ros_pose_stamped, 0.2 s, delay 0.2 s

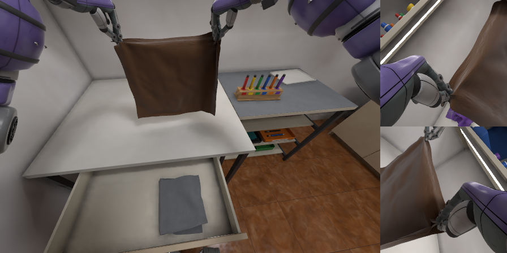R 687 -95 1204, 42 4 -91, 38 90 22, 0, tips 14 41 123, 22 50 125, 3 49 126, -13 47 122. L 645 242 1206, 36 4 -93, -86 42 -31, 0, tips 16 -46 123, 26 -51 126, 6 -46 124, -10 -44 55. Base. Head 0 49. Camera 159 0 1327, 66 0 -75, 0 -100 0
right_pose: {position: {x: 0.6867, y: -0.0950, z: 1.2041}, orientation: {x: 0.216, y: 0.952, z: 0.069, w: 0.204}}
right_gripper: {position: 0.0000}
right_thumb: {thumb_x: 0.0140, thumb_y: 0.0410, thumb_z: 0.1234}
right_index: {index_x: 0.0215, index_y: 0.0501, index_z: 0.1253}
right_middle: {middle_x: 0.0029, middle_y: 0.0486, middle_z: 0.1258}
right_ring: {ring_x: -0.0127, ring_y: 0.0469, ring_z: 0.1218}
left_pose: {position: {x: 0.6449, y: 0.2415, z: 1.2064}, orientation: {x: -0.535, y: 0.825, z: -0.080, w: 0.164}}
left_gripper: {position: 0.0000}
left_thumb: {thumb_x: 0.0162, thumb_y: -0.0456, thumb_z: 0.1232}
left_index: {index_x: 0.0261, index_y: -0.0506, index_z: 0.1258}
left_middle: {middle_x: 0.0060, middle_y: -0.0457, middle_z: 0.1238}
left_ring: {ring_x: -0.0099, ring_y: -0.0436, ring_z: 0.0554}
base: {forward: 0.0000, left: 0.0000, turn_left: 0.000}
head: {pan: 0.001, tilt: 0.850}

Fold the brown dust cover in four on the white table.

right_pose: {position: {x: 0.6896, y: -0.0982, z: 1.1949}, orientation: {x: 0.085, y: 0.965, z: 0.050, w: 0.245}}
right_thumb: {thumb_x: 0.0221, thumb_y: 0.0826, thumb_z: 0.0964}
right_index: {index_x: 0.0182, index_y: 0.0244, index_z: 0.1102}
right_middle: {middle_x: 0.0059, middle_y: 0.0338, middle_z: 0.1170}
right_ring: {ring_x: -0.0127, ring_y: 0.0468, ring_z: 0.1218}
left_pose: {position: {x: 0.6478, y: 0.2417, z: 1.1997}, orientation: {x: -0.523, y: 0.831, z: -0.080, w: 0.174}}
left_thumb: {thumb_x: 0.0220, thumb_y: -0.0859, thumb_z: 0.0953}
left_index: {index_x: 0.0154, index_y: -0.0254, index_z: 0.1121}
left_middle: {middle_x: 0.0032, middle_y: -0.0277, middle_z: 0.1100}
left_ring: {ring_x: -0.0098, ring_y: -0.0430, ring_z: 0.0558}
base: {forward: -0.0002, left: 0.0001, turn_left: 0.000}
